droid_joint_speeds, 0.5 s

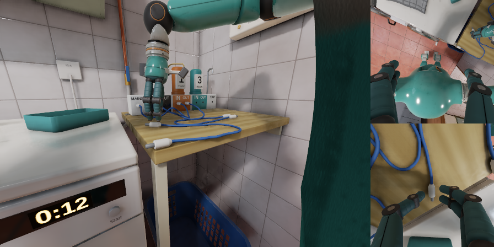R joints -36 122 64 116 109 -73 -81, 427 -305 888, 3 7 -100, -58 81 4, 27, tips 0 -23 145, 12 22 146, -12 21 147. L joints 167 43 -71 79 -40 115 -1, 304 -5 1259, 0 0 -100, 0 -100 0, 126, tips 0 75 145, 12 -74 147, -12 -74 147. Torso joints 374. Base. Camera 150 -75 947, 58 -78 -24, -80 -60 0

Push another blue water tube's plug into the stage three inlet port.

[-0.06, 0.02, -0.07, 0.01, -0.06, 0.12, 0.01, 0.78, 0.000, 0.002, 0.000, 0.000, 0.000, 0.000, 0.000, 0.000, 0.000, 0.00, 0.00, 0.00, 0.00, 0.00, 0.00, 0.00, 0.00, 0.000, 0.000, 0.000, 0.000, 0.000, 0.000, 0.000, 0.000, 0.000, 0.000, 0.000, 0.000, 0.000]
